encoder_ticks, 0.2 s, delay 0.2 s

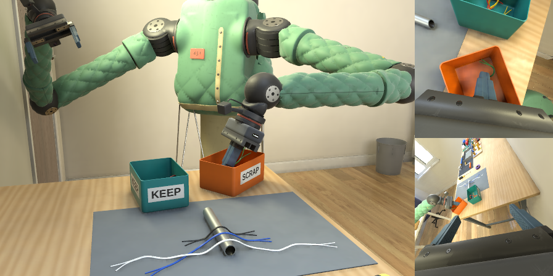R joints 48 44 -22 119 -104 76 23, 768 -208 306, 52 65 -55, 58 -74 -33, 110. L joints 64 59 -69 106 -102 64 -3, 809 286 36, 31 -35 -88, -74 -67 0, 0. Torso joints 587. Camera 1665 565 352, -91 -34 -25, -35 94 0
2590,2549,1803,3398,866,2916,2306,110,2781,2714,1264,3260,889,2781,2015,0,587

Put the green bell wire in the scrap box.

2590,2549,1803,3398,866,2916,2305,110,2783,2699,1267,3236,889,2777,2004,0,587
